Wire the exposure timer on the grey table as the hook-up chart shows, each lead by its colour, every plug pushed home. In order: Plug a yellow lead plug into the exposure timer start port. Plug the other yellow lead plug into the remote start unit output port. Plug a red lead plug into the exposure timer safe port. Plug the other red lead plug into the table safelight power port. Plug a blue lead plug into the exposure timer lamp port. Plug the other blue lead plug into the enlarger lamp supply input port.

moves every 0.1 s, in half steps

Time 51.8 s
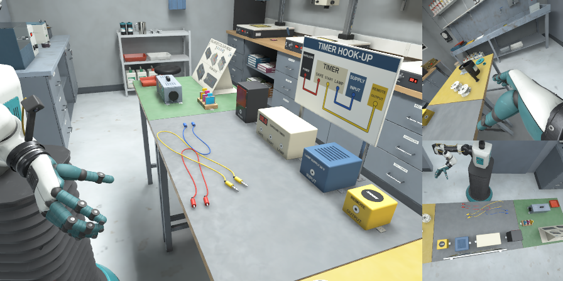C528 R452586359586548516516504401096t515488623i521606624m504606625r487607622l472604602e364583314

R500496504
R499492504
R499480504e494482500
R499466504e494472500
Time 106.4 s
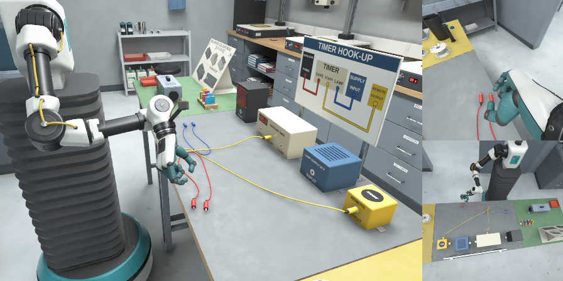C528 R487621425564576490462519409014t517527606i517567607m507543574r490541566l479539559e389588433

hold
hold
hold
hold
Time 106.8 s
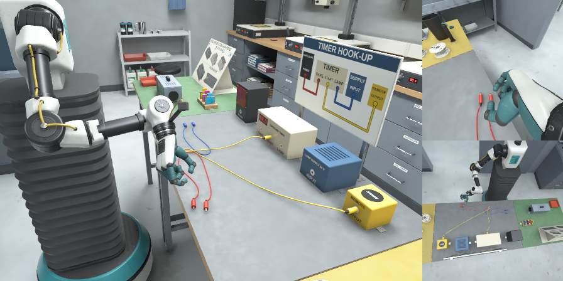C528 R487621425564576490462520410014t517527606i517567607m507543574r490541566l479539559e389588433

hold
hold
hold
hold
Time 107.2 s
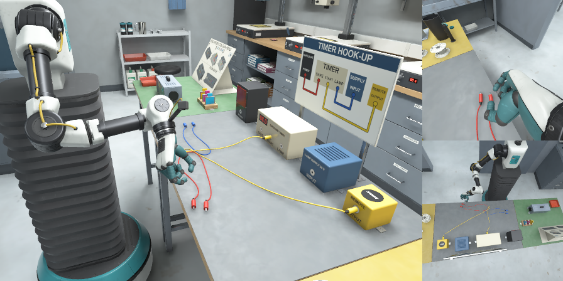C528 R486621425564576490462519410014t517527606i517567607m507543574r490541566l479539559e389588433

R500508506498508500500t500497500i500502500
R499522513495518503500
R499536519493526506500
R499540521493530506500
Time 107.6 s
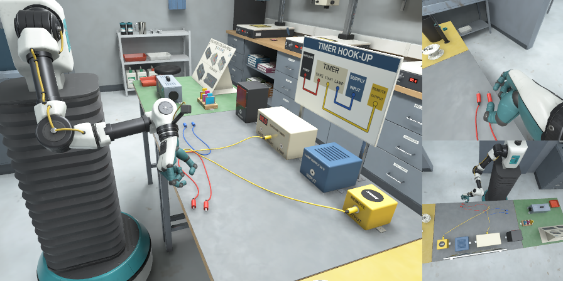C528 R486625426561577482453517413017t517524606i517569607m507543574r490541566l479539559e392595443

R501540518493530506500
R503538514493528506500
R502528510495522505500
R501518506497514503500
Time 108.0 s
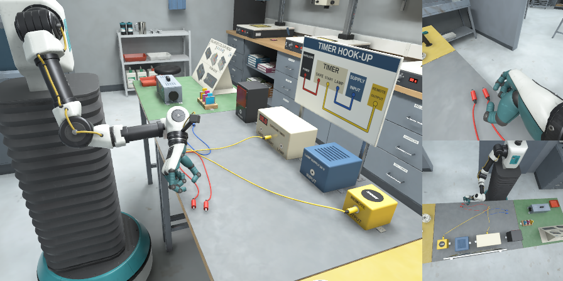C528 R487633429553579468437511423018t517524606i517569607m507543574r490541566l479539559e398600458

R499506502498508500500
R499500502
hold
hold
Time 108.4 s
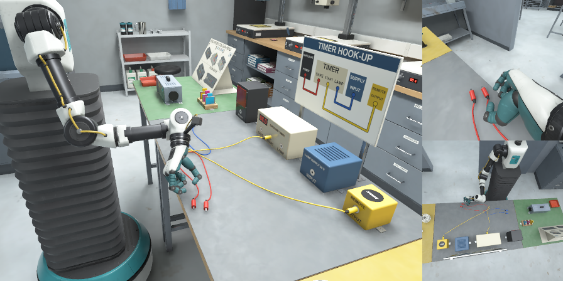C528 R487634429551579466434510425018t517524606i517569607m507543574r490541566l479539559e400601460

hold
hold
R498498500
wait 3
R500502494502508508500
R504506484506516515500
R511510477507522521500
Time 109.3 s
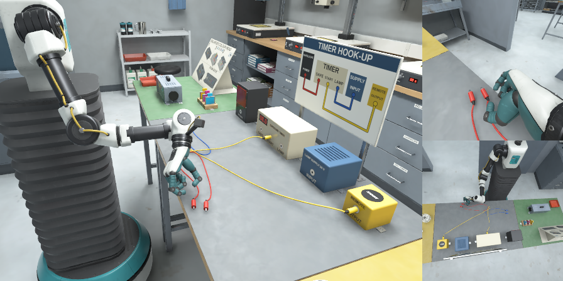C528 R487635427546581465430508429018t517524606i517569607m507543574r490541566l479539559e403599461

R512514474507524521500
R511516477507524521500
R507516480506522517500
R505518486505514511500
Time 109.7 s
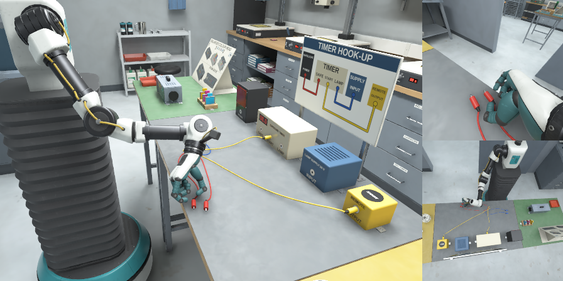C528 R488639422528588463419501441018t517524606i517569607m507543574r490541566l479539559e416593465

R502520491503506505500t500505500i500495500
R500516498
R498510500i500495500
R498504500t501502500i501495500
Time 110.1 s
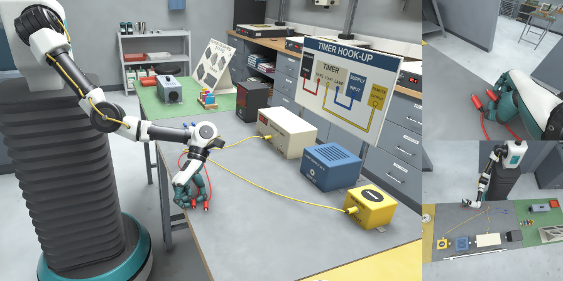C528 R489643421525590464418500443011t517528606i518565608m507543574r490541566l479539559e420591467

R498502500i501495500
Rt500502500i500495500
Rt500503500i500495500
Rt499504500i500495500
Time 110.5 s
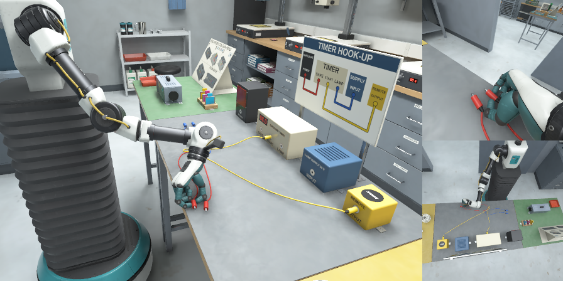C528 R489644421525590464418500443006t518530606i518559608m507543574r490541566l479539559e420591467

Rt500503499i501497499
Rt501511495i502490494m500500497r500500498l500501498
Rt502518490i504484489r500500497l500500497
Rt502519490i504483488m500500497l501500497
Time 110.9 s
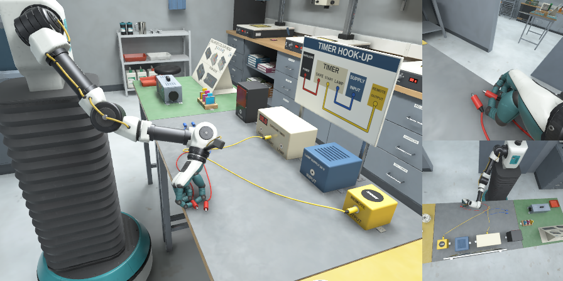C528 R489644421525590464418500443001t517534604i519557607m507544572r490541564l479539558e420591467

Rt503519490i504481488m500500497r500500497l501501497
Rt503519491m500500497r500500497l501501497
Rm500500497
Rm500500497r500500497l500500498
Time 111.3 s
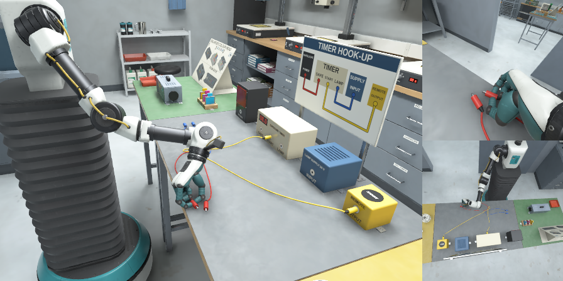C528 R489644421525590464418500443000t517535605i519557607m507544568r490541561l479540554e420591467

R498494500
R499480502500498500500i504480487m500500497r500501497l500500498
R502464501500490498500t503517491i504482488m500500497l500501498
R505448503500480494500t503513494i503485491m500500497r500501498
